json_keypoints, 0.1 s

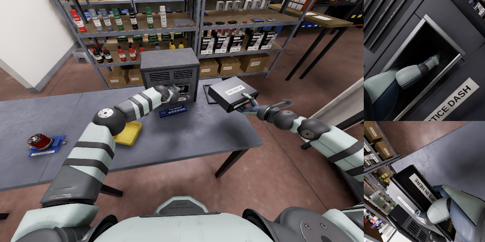R 567 -301 183, 85 44 29, 24 16 -96, 47, tips 13 25 103, 25 85 105, 4 85 105, -11 85 103. L 748 25 78, 48 0 -88, -87 -11 -47, 42, tips 79 -48 70, 19 -99 100, 2 -107 103, -12 -99 99. Base. Camera 136 -7 567, 61 -2 -79, -4 -100 0
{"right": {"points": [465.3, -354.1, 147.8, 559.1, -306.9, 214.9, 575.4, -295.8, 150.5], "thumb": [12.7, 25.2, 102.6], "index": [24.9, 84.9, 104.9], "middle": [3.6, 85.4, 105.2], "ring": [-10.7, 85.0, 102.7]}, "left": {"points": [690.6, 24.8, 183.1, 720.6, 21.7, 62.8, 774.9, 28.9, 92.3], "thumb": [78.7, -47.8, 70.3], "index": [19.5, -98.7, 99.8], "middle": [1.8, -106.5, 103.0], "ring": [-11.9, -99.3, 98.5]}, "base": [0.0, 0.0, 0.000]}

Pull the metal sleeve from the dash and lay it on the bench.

{"right": {"points": [464.8, -352.4, 150.9, 559.1, -304.6, 213.3, 572.7, -295.4, 164.0], "thumb": [16.6, 56.9, 85.8], "index": [24.2, 67.0, 107.4], "middle": [2.9, 67.4, 105.3], "ring": [-10.9, 71.9, 104.3]}, "left": {"points": [681.0, 22.4, 178.5, 696.7, 23.2, 52.5, 770.9, 30.3, 89.1], "thumb": [80.8, -12.8, 80.1], "index": [18.0, -85.7, 104.8], "middle": [1.6, -92.3, 108.3], "ring": [-11.6, -85.0, 103.4]}, "base": [-1.0, 0.2, -0.001]}
